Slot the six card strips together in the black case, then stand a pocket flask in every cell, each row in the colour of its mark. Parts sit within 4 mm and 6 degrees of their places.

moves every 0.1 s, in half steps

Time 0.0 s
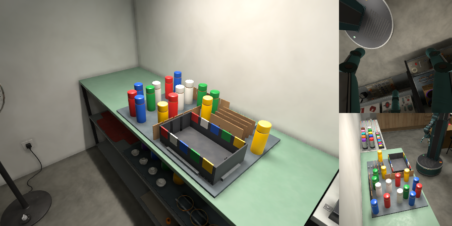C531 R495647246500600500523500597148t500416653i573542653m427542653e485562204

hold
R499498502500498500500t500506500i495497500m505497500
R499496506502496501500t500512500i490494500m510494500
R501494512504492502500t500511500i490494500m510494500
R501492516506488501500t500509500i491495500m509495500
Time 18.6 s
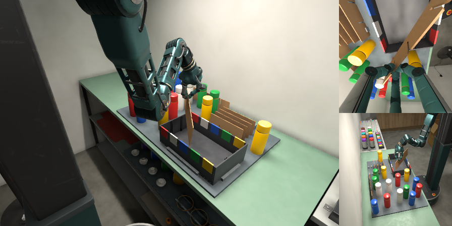C531 R520597453493596526400493500000t500490653i506503651m494503651e484573386

R483504447498448495500
R481502447499446493500
R481502447501446494500
R482504449500448496500
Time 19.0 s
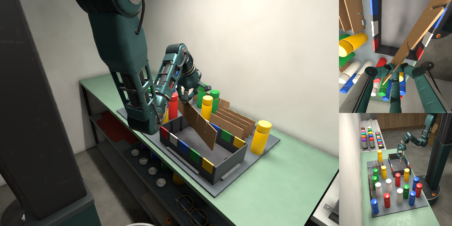C531 R516598442489597522407498463000t500490653i506503651m494503651e481577374

R484508450498450495500
R486514456498454495500
R489526468500468496500
R493534483501482498500
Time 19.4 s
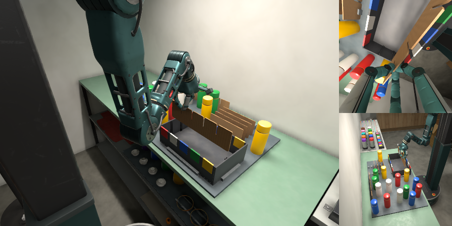C531 R514602434486597519420500439000t500490653i506503651m494503651e477579365

R497526492i477486482m526484477
hold
R500502500500500500500
hold
hold
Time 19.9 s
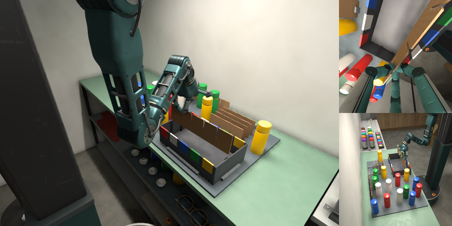C531 R513604433486597518422500438000t500490653i506503651m494503651e476579363

Rt500526483i477486482m526484477
Ri477486482m526484477
Ri477486482m526484477
Ri477486482m526484477
R500498500499502497500m526483477
R499498502498504495500i478486483m526483477
R497500501496504494500i478486483m526483477
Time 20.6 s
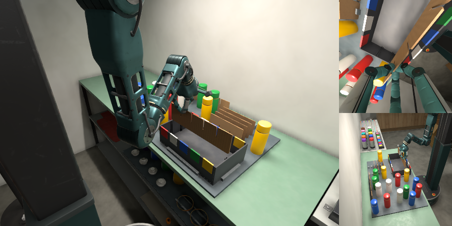C531 R513604433489598518421502439000t500490653i506503651m494503651e476579363

R497504501i478486483m526483477
R500518500499502497500i478486483m526483477
R500530500i478486483m526483477
R496524503i478486483m526483477
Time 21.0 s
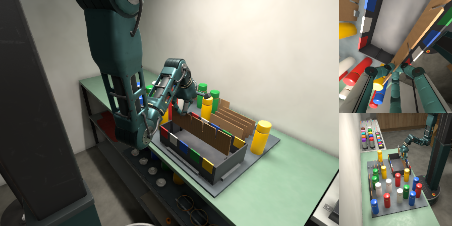C531 R513608433490598517420502440000t500490653i506503651m494503651e475579361

R495512506i478486483m526483477
R497504505502500501500i478486483m526483477
R500504500503500504500i478486483m526483477
R503506495505500504500t500527483i478486483m526483477
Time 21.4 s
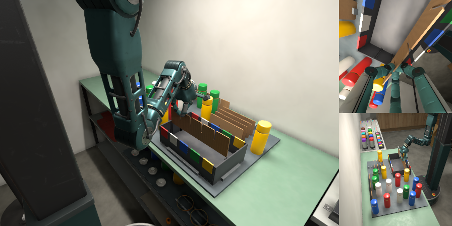C531 R513609434489598518420502440000t500490653i506503651m494503651e474579361

R504508495505500504500i478486484m526483477
R504518497504500502500i478486484m526483477
R501524498i478486484m526483477
R501518498i478486483m526483477
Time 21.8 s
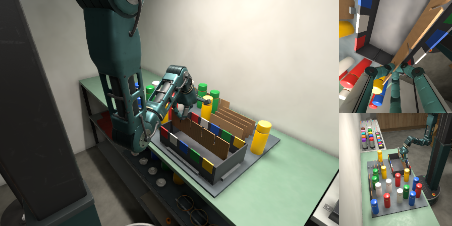C531 R513613433488597520420502440000t500490653i506503651m494503651e473579359

Ri478486483m526483477
R500500500i478486483m526483477
R500500500i479486483m526483476
R500502500i479486483m526483476
R500514500i479486483m526483476
R500530500i479486484m526483477
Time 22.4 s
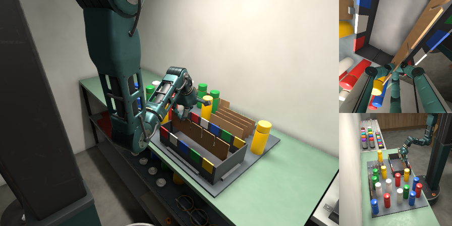C531 R513614433488597520420503440000t500490653i506503651m494503651e473579358

R500550500i479486484m526482477
R500562500i479486484m526482477
R501560498i479485483m526482476
R501548498i479485483m526482476
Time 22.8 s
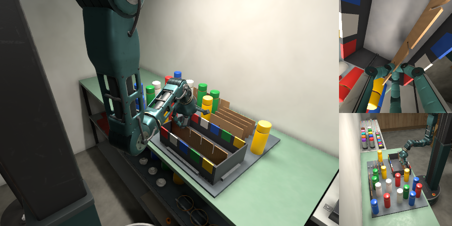C531 R513625433488597520420502440000t500490653i506503651m494503651e471579356

R500534500i479485484m526482477
R500522500i479485484m526482477
R500512500i479485484m526482477
Ri479485484m526482476
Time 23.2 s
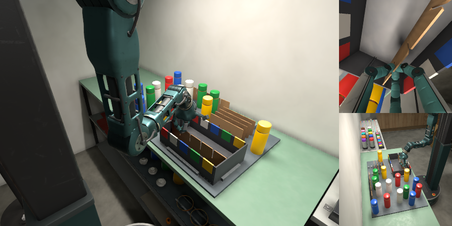C531 R513630433488597520420503440000t500490653i506503651m494503651e471579355

Ri479485484m526482476
R500502500i479485484m526482476
Rt500521488i484489489m520486484
Rt500507497i494496497m507495496
Rt500499500i501500500m499500500
Rt500499500
Rt500499499i501501499m499501499
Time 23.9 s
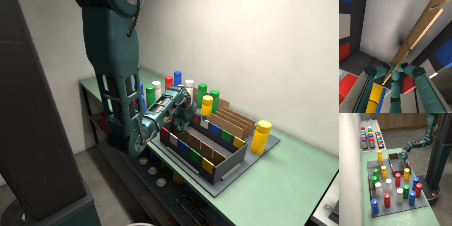C531 R513630433488597521420503440003t500487654i507504652m493504652e471579355

Rt500499499i502501499m498501499
Rt500495499i506503500m494503500
Rt500489499i512507501m488507501
R500494500t500485500i517510501m481511501
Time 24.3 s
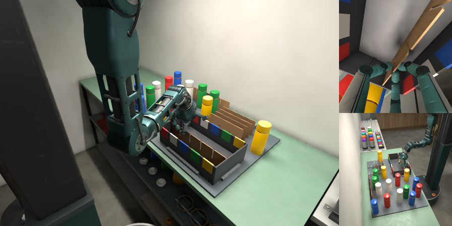C531 R513631433488597520420502440020t500480652i515509652m485509652e471579355

R500474500t500484500i517510501m482510501
R499454502501502503500t500484500i516509500m484509500
R497440510506510510500t500484500i515509500m486508500
R496438518512522517500t500487500i512507500m488507500
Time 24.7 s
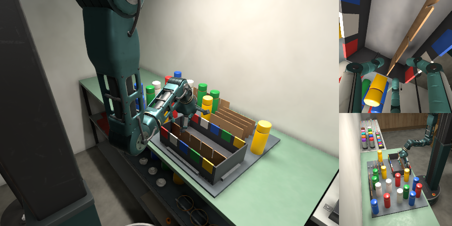C531 R513621435485596524417501444064t500459653i534520652m466520652e472579356

R494446531520536527500
R493458537526546534500
R497462543528552538500
R503462544529554541500
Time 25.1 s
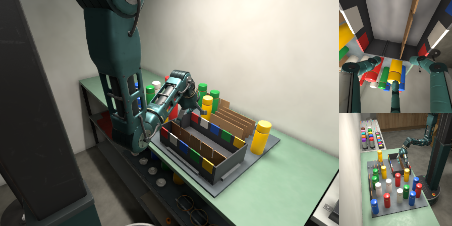C531 R512612443475585547405487473075t500454652i539523652m460523652e473579358

R509458542529552541500
R514458540530552539500
R519454538530554539500
R526452534529554541500
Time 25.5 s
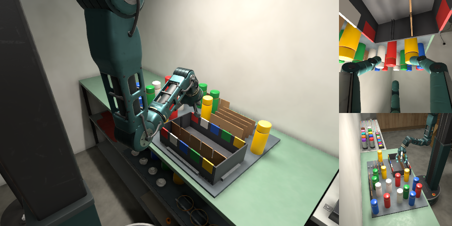C531 R515602452476564573407462503075t500454652i540523652m460523652e474579360

R532450531529554541500
R538452527530552539500
R542452523530552539500
R547454518530554539500
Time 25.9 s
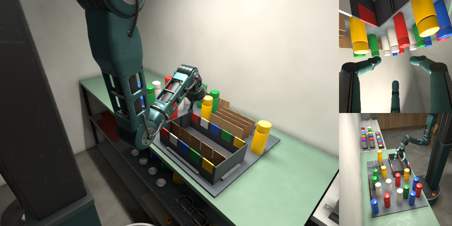C531 R523592457492542590427436524075t500454652i540523652m460523652e476579361

R552454512530554539500
R555456506529554541500
R557460501529554541500
R560464495529554541500
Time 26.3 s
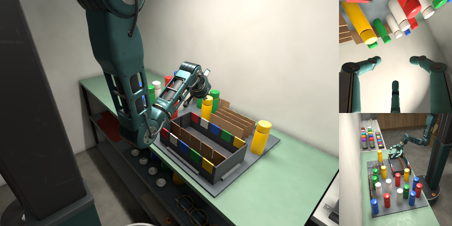C531 R535582459519524595460413530075t500454652i540523652m460523652e477579363

R562466487530554539500
R560468482528552538500
R558474477528552538500
R559478473529554541500
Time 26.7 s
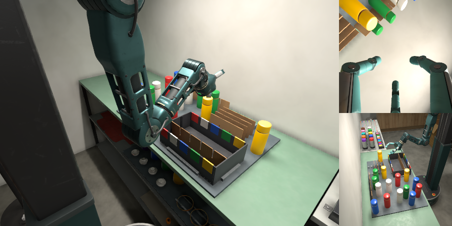C531 R548576454548514586495402519075t500454652i540523652m460523652e479578364

R558484468529554541500
R555488464530554539500
R549492459530554539500
R546496455529554541500
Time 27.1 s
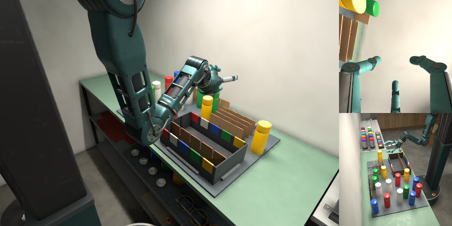C531 R560574446574516566526404494075t500454652i540523652m460523652e480578365

R541500451529554541500
R537504451529554541500
R531510450529554541500
R526512450529554541500
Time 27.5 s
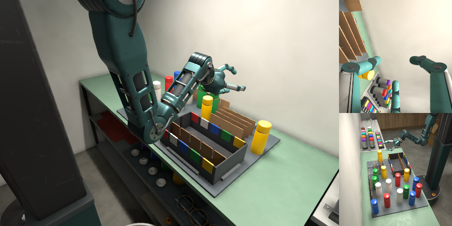C531 R567576435588528539543418462075t500454652i540523652m460523652e483578366

R519516451527552540500
R513516451527554540500
R505520452527554540500
R500522453529554541500
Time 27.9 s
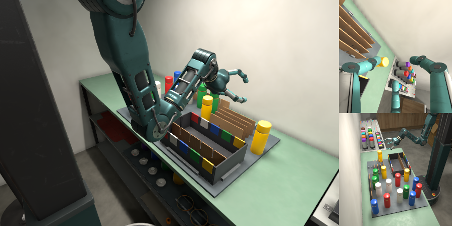C531 R570580424587548513543442431075t500454652i540523652m460523652e485577368

R493522459529554541500
R488520461529554541500
R482522465527554540500
R477522469527552540500
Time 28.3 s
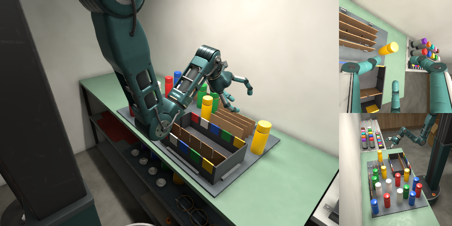C531 R566585416571570495525469408075t500454652i540523652m460523652e487577369

R472520475529552541500
R469516481529554541500
R467512486527554540500
R462512491527554542500
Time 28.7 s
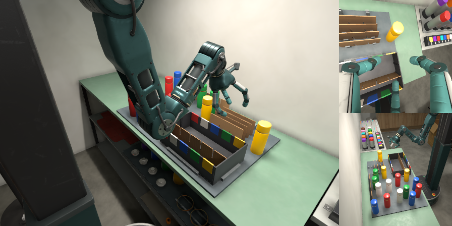C531 R559588412545589489494491401075t500454652i540523652m460523652e490576370

R460508496528554542500
R460504501529554541500
R462500506527550540500
R465496508525546536500
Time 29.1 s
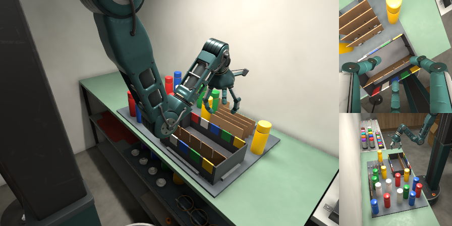C531 R550589413515599497459504409075t500454652i540523652m460523652e492576370

R473496509519538529500
R481498507513526519500
R489500504506514510500
hold
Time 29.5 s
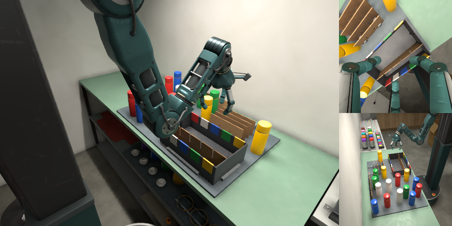C531 R546589414503600504444505417075t500454652i540523652m460523652e493575370

R500500500
hold
B500500499
B500500494
B500500484
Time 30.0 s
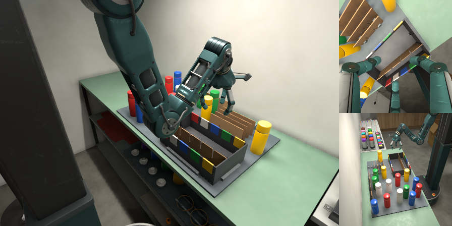C531 R547589414503600504443505418075t500454652i540523652m460523652e493575370

B500500471
B500500459
R502500496 B500500449
B500500440
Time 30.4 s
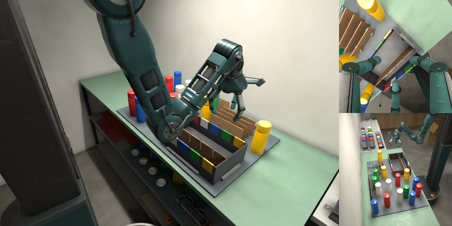C531 R555589402504600503434505425075t500454652i540523652m460523652e495575366

B500500432
B500500426
B500500421
B500500418
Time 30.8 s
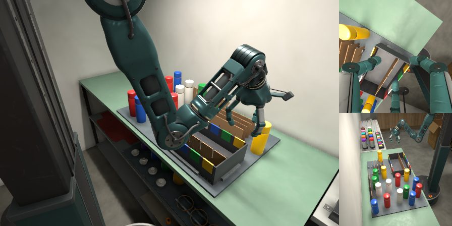C531 R565589379504600502420505441075t500454652i540523652m460523652e499575357

R501498498 B500500416
B500500417
B500500420
B500500423
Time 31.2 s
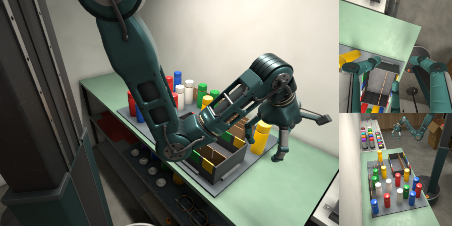C531 R570589353505600501408505461075t500454652i540523652m460523652e501575347

B500500430
R499500502 B500500437
B500500447
B500500457
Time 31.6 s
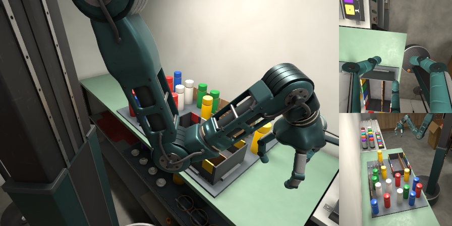C531 R570589333505600501403505477075t500454652i540523652m460523652e501575338

R501500503 B500500467
B500500479
B499500491
R501500503 B495500499
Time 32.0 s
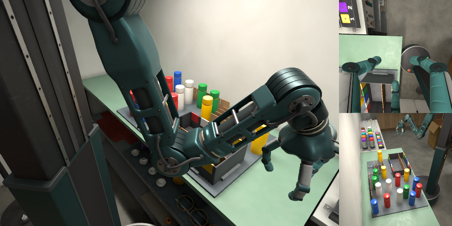C531 R569589327505600500402505483075t500454652i540523652m460523652e500575335

B487500501
B477500501
B467500501
R491496500 B458500501
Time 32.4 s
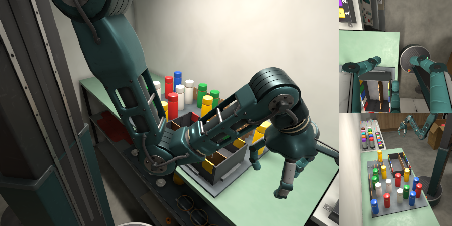C531 R560589329505600500402505482075t500454652i540523652m460523652e492575337

B450500501
B442500500
B437500500
B433500500
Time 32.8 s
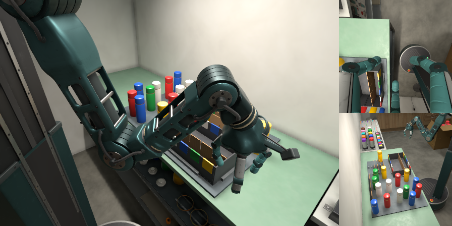C531 R536589333505600500402505482075t500454652i540523652m460523652e470575340

B429500501
B427500501
B426500501
B428500500
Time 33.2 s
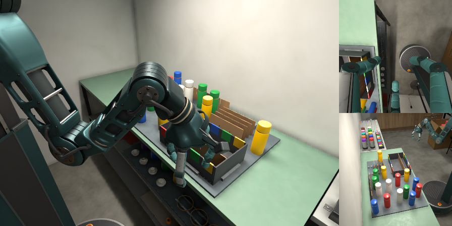C531 R506589337505600500402505482075t500454652i540523652m460523652e441575344

R502500501502500501500 B430500500
B433500501
R503502499 B438500501
B445500501
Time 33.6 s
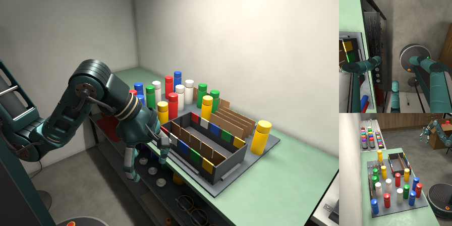C531 R479589341505600501402505482075t500454652i540523652m460523652e413575348

B452500500
B460500500
B469500500
B479500500
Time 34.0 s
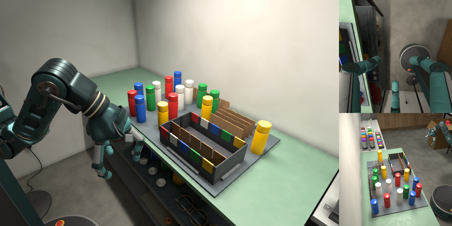C531 R464589343505600501402505482075t500454652i540523652m460523652e396575350

B490500500
B497500502
B500500508
B500500516
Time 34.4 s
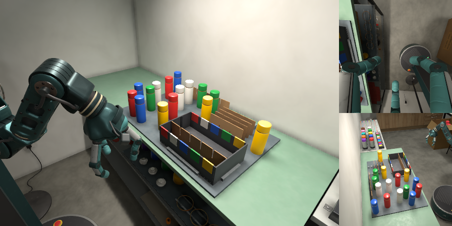C531 R463589345505600501402505481075t500454652i540523652m460523652e394575351

B500500525
B500500533
B500500542
R501500503 B500500549
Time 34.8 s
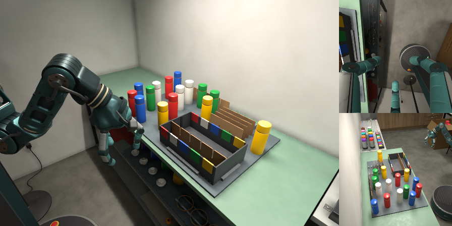C531 R463589356505600502404505471075t500454652i540523652m460523652e394575355

B500500556
B500500562
B500500567
R497498501 B500500572
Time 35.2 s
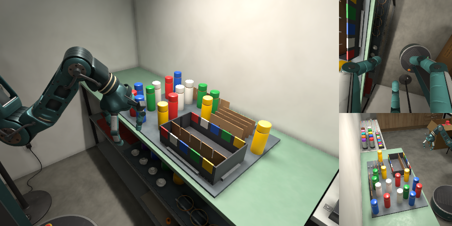C531 R462589377504600502411505454075t500454652i540523652m460523652e394575363

B500500577
B500500582
B500500585
B500500586
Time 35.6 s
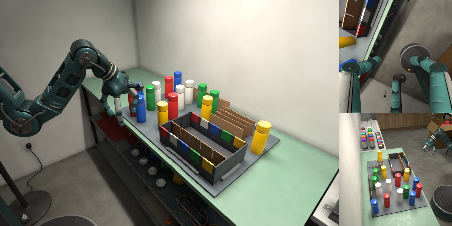C531 R455589403504600503424505435075t500454652i540523652m460523652e392575373

R499500502 B500500587
B500500589
B500500589
B500500588
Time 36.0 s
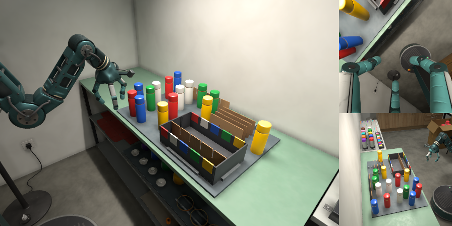C531 R440589428503600504443505418075t500454652i540523652m460523652e387575383

B500500585
B500500583
B500500579
B500500575
